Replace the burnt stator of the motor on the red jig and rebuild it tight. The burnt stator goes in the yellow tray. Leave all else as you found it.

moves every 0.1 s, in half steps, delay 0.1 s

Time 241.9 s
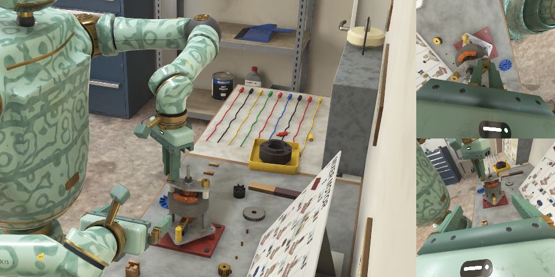C528 R471658466526530592596500473110e385631410 L483670520500600500461500592015e499610591

L499502502500612500500
L499502502498612499500
L499502502498614499500e498550499
L499502502500614500500
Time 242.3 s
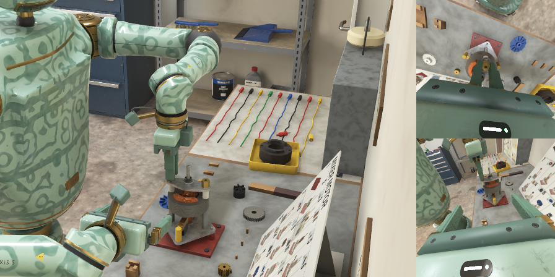C528 R471658466526530592596500473110e385631410 L483670520500600500531500595015e499616591

L499502502500614500500
L500502503498612499500
L500502503498612499500
L500502503501614498500e492548494
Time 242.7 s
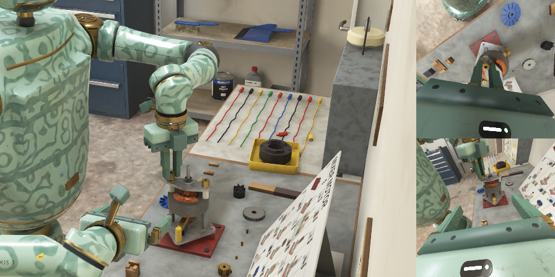C528 R471658466526530592596500473110e385631410 L483670520500600499591501542015e498625590

L500502503501614498500
L500502503500606500500
L502502504498568499500
L502502504498526499510
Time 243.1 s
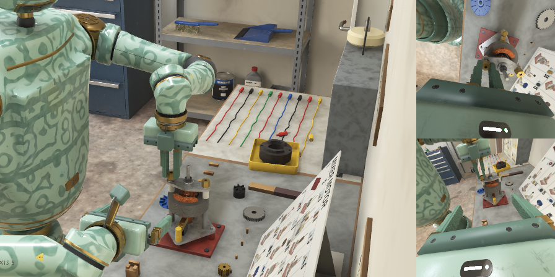C528 R471658465526530592596500473110e385631410 L482670520499600500594500467015e497634589

hold
hold
hold
hold
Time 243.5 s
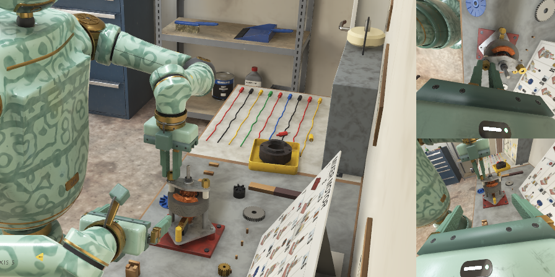C528 R471658465526530592596500473110e385631410 L482670520500600499592500462016e496635589

L500502503
L497500500500492500500
L498498499500452500500
L500498500500408500500
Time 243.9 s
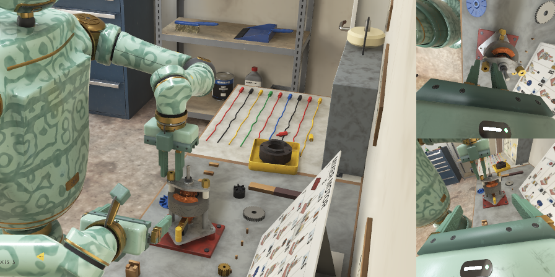C528 R471658466526530592596500473110e385631410 L483671520500600499595500468025e496635589

L500498500500386500500e508460506
L499498502500382500500
L499498502499382502500
L500498500499382502500
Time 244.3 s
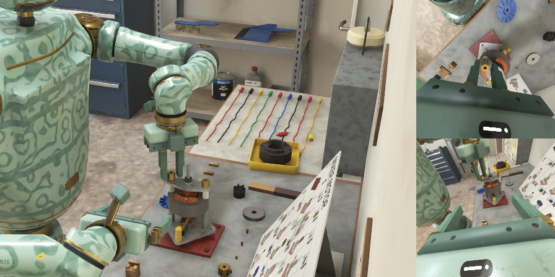C528 R471658466526530592596500473110e385631410 L483671520500600500588500548025e498627590

L500498500499382502500
L498498499502384501500e503462500
L497498500502382501500
L497498500500382500500
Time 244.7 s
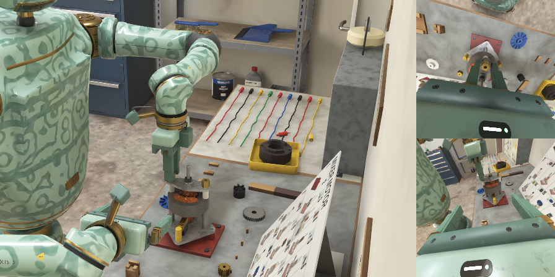C528 R471658466526530592596500473110e385631410 L483671520500600500509500600025e499615591

L499498502499382502500
L499498502499382502500
L500498500500382500500
L498498499500382500500
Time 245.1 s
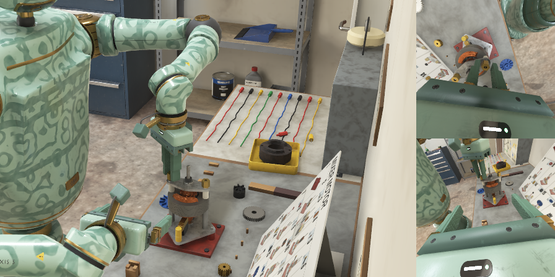C528 R471658466526530592596500473110e385631410 L483671520500600500437500578025e499608591

L500498500499382502500
L499498502499382502500
L499498502500384503500
L498500499500382503500
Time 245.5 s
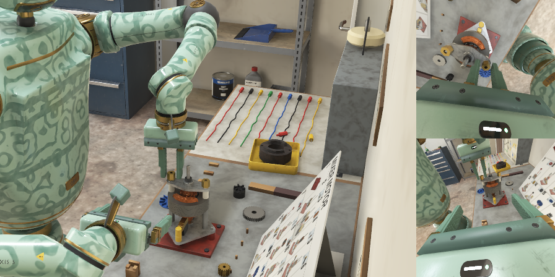C528 R471658466526530592596500473110e385631410 L483671520500600500400500492025e497596589

L498500499500382500500
L499498502500382500500
L499498502500382500500
L499498502499382502500
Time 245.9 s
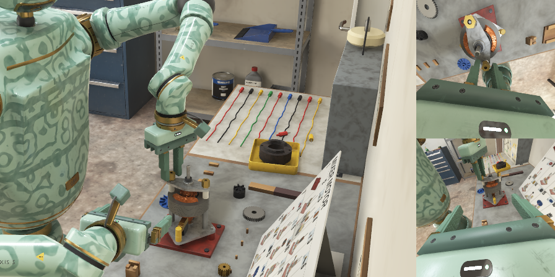C528 R471658466526530592596500473110e385631410 L483671520500600500443500418025e493587586

L498498499499384502500
L498498499499390502500
L500498500500430500500
hold
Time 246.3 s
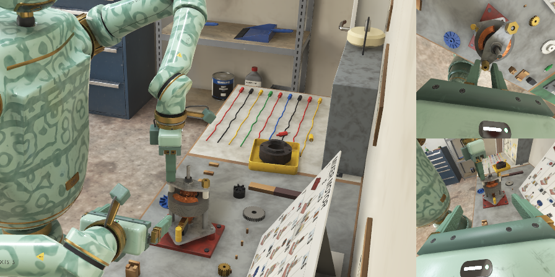C528 R471658466526530592596500473110e385631410 L483670520500600499509499400025e489580583

hold
L499500502500500500500
hold
hold
L500498500500500500485
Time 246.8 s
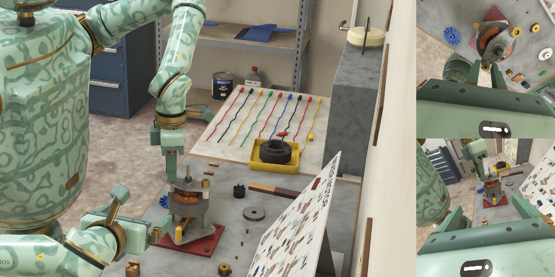C528 R471658466526530592596500473110e385631410 L483671520500600500514500401025e489578583

hold
hold
hold
L500498500500508500495
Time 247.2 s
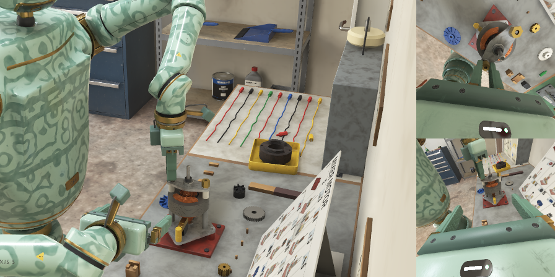C528 R471658466526530592596500473110e385631410 L483671520500600500514500401015e489579583

L499498502500550500504
L499498502500594500500
L500498500500614500500
L500498500500616500500
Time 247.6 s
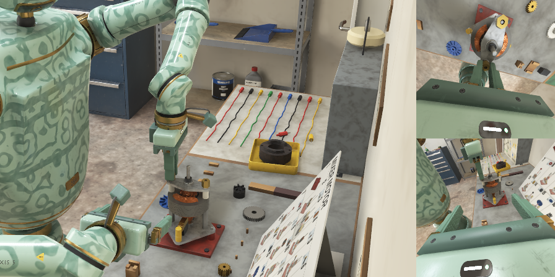C528 R471658466526530592596500473110e385631410 L483671520500600500468500405015e491583585

L500498500500616500500
L500498500498618499500
L500498500498618499500
L500498500498618499500
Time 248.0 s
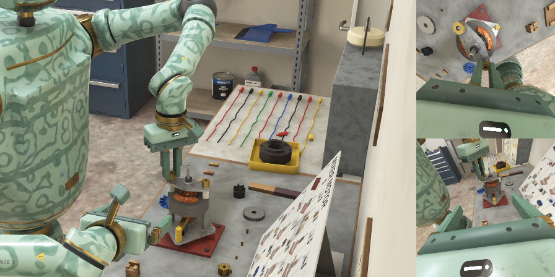C528 R471658466526530592596500473110e385631410 L483671520500600500407500463015e496593588

L500498500500618500500
L499498502500618500500
L499498502498616499500
L499498502498618499500
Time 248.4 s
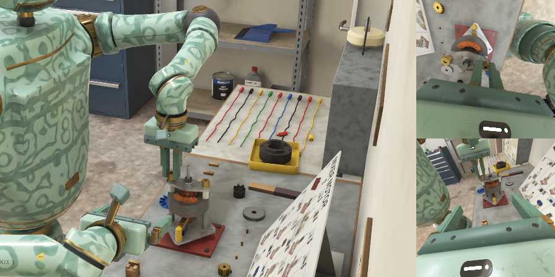C528 R471658466526530592596500473110e385631410 L483671520499600500412499547015e498602590

L499498502498618499500
L500498500498618499500
L500498500500618497500
L500498503500618497500e500546500
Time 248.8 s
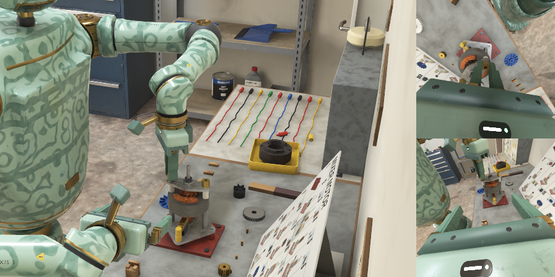C528 R471658466526530592596500473110e385631410 L483671520499600500490500600015e499613591

L500498503498618499500
L500498503498620499500
L499498502498618499500
L499498502501618498500
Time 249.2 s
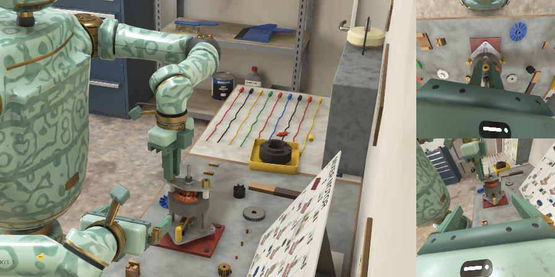C528 R471658466526530592596500473110e385631410 L483671520500600500570501571015e499623591

L499498502501618498500e493544493
L499498502500618500500
L499498502500618500500
L499498502500610500500
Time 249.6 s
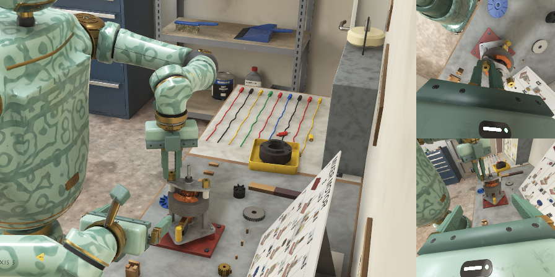C528 R471658466526530592596500473110e385631410 L483671520500600500600500503015e498630590

L499498502500570500500
L499498502500526500510
hold
hold
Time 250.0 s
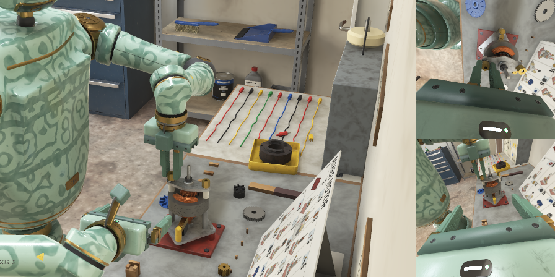C528 R471658466526530592596500473110e385631410 L483670520500600500592500461025e496635589

hold
L500500500500490500500
L500500500500450500500
L499500502500408500500e508474506
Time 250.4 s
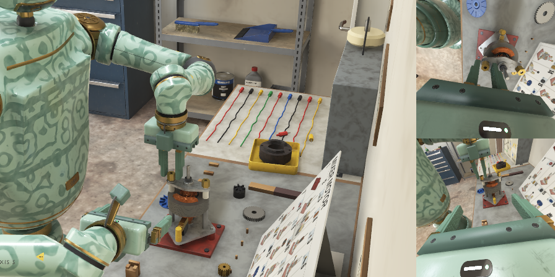C528 R471658466526530592596500473110e385631410 L483671520500600500595500468025e496634589

L499498502500386500500
L498498499500382500500
L498498499500382500500
L499500502499382502500e505462506
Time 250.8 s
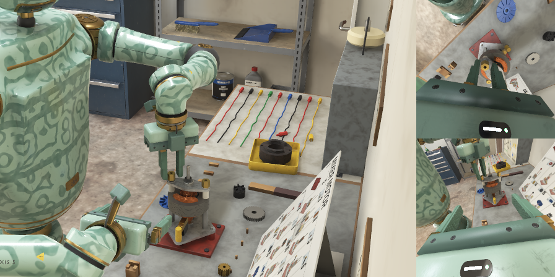C528 R471658466526530592596500473110e385631410 L483671520500600500588500548025e498626590

L499498502499382502500
L499498502500382500500
L500498500500382500500
L498498499500382500500
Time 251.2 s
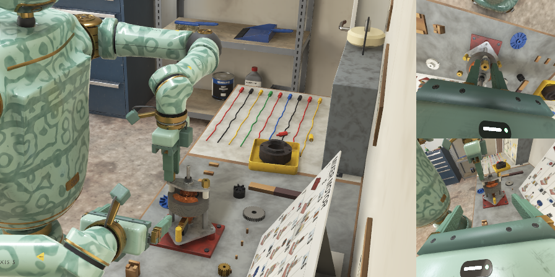C528 R471658466526530592596500473110e385631410 L483671520500600500520500598025e499617591

L500498500500382500500e498462499
L499498502499382502500
L497500500499382502500
L497500500500382503500
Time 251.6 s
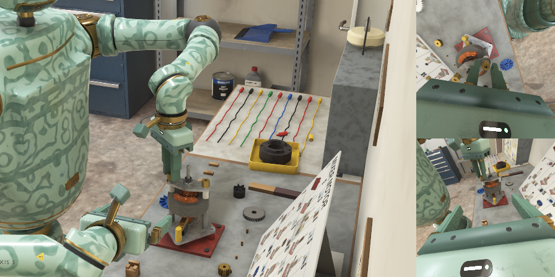C528 R471658466526530592596500473110e385631410 L483671520500600499437500578025e499609591

L500498500502382501500
L500498500502382501500
L497498500500384500500
L497498500500382500500
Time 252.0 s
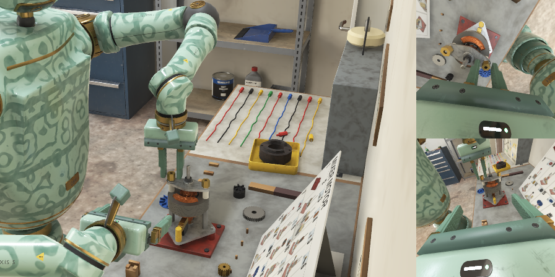C528 R471658466526530592596500473110e385631410 L483671520500600500400500492025e497597589

L500498500499382502500
L500498500499382502500
L499498502500382500500
L499498502500384500500
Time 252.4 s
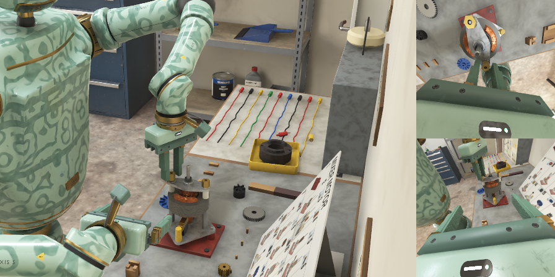C528 R471658466526530592596500473110e385631410 L483670520500600500443500418025e493587586

L498500499499384502500
L500500500499390502500
L499498502500430500500
L499498502500474500500
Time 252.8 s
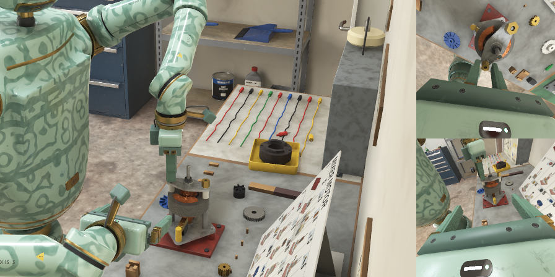C528 R471658466526530592596500473110e385631410 L483671520500600500509500400025e490580583

hold
hold
L500498500500500500485
hold
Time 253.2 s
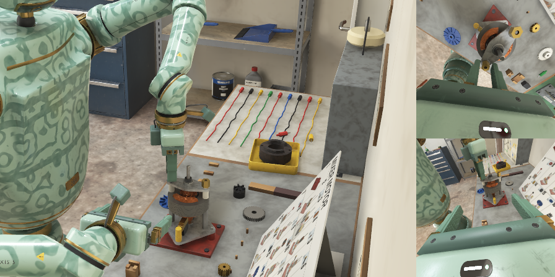C528 R471658466526530592596500473110e385631410 L483671520500600500514500401022e489579583

hold
hold
L497498500500528500495
L497498500500574500504
L497500500500606500500
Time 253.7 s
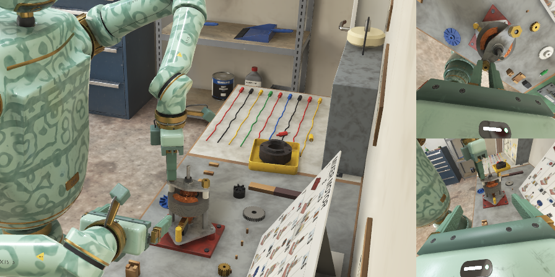C528 R471658466526530592596500473110e385631410 L483671520500600500499500400015e491582584

L499500502500616500500
L499500502500618500500
L499500502498618499500
L499500502498618499500
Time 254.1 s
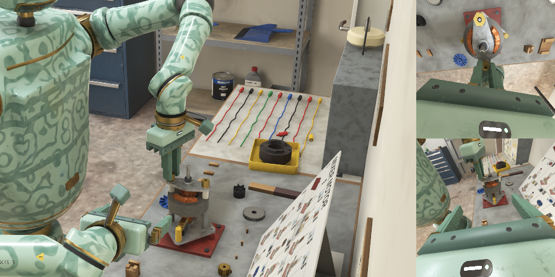C528 R471658466526530592596500473110e385631410 L483671520500600500432500427015e494589587

L499500502500618500500
L499500502500618500500
L499500502500618500500
L500500503500618500500
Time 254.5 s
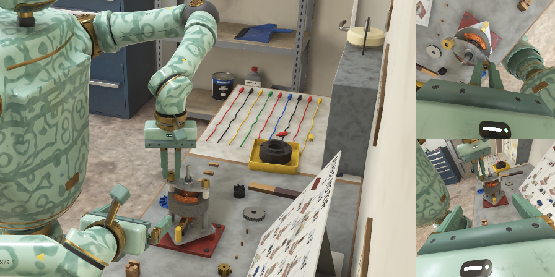C528 R471658466526530592596500473110e385631410 L483671520500600500400500506015e497599589

L500500503500618500500
L502500501500618500500
L502500501500618500500
L502500501498618499500
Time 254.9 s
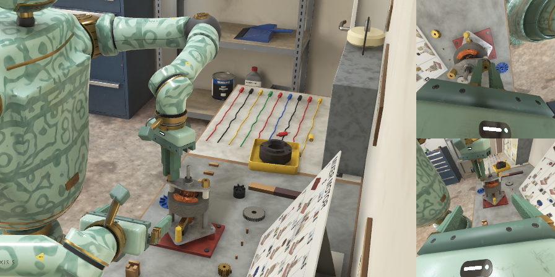C528 R471658466526530592596500473110e385631410 L482671520499600500440499580015e499608590

L502500501498618499500
L502500501498618499500
L502500501498618499500e498548499
L502500501498618499500
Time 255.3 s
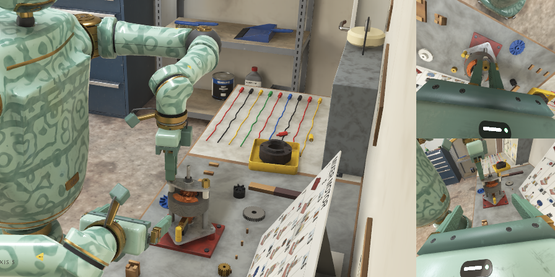C528 R471658466526530592596500473110e385631410 L482671520499600500523500597015e499617591

L502500501498618499500
L500500500498618499500
L500500500498618499500e492546494
L500500500498618499500
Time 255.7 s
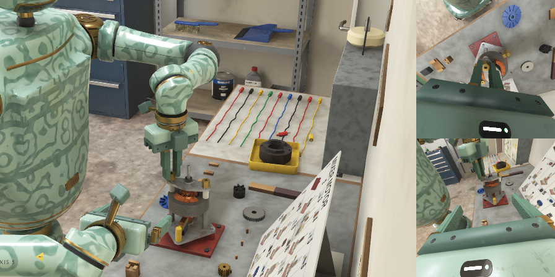C528 R471658466526530592596500473110e385631410 L483671520499600500589500545015e498626590

L502500501498618499500
L502500501498592499500
L500500500500546500500
L500500500500514500510
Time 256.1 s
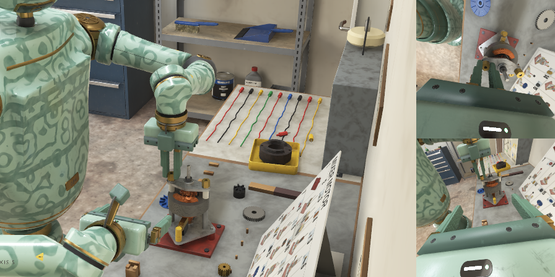C528 R471658466526530592596500473110e385631410 L483671520500600500593500464015e496635589

hold
L499500502500498500500
hold
L497498500500472500500e500496500
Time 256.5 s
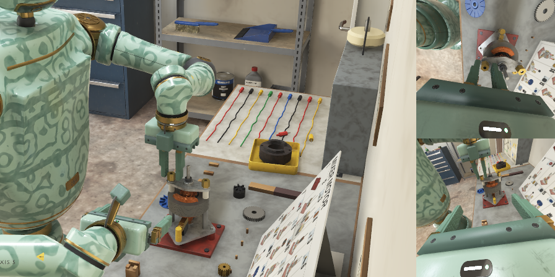C528 R471658466526530592596500473110e385631410 L483671520500600500592500462025e496635589

L500498500500428500500
L500500500500394500500
L499500502500384500500
L497498500500382500500e508460506
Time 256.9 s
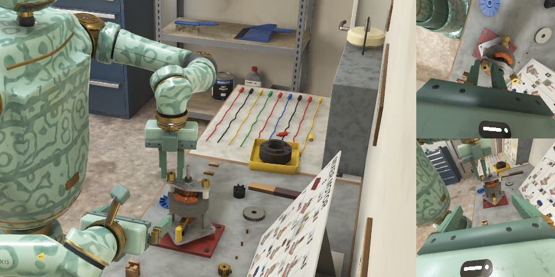C528 R471658466526530592596500473110e385631410 L483671520500600500599500517025e498628590

L497498500499382502500
L500498500499382502500
L500498500500382500500
L497498500502382501500
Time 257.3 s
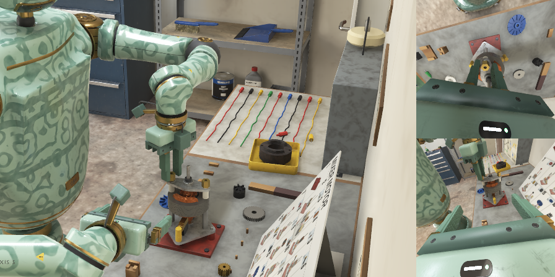C528 R471658466526530592596500473110e385631410 L483671520500600500559500580025e499621591

L497498500502382501500
L500498500500382500500e500464500
L500500500500382500500
L499500502499382502500
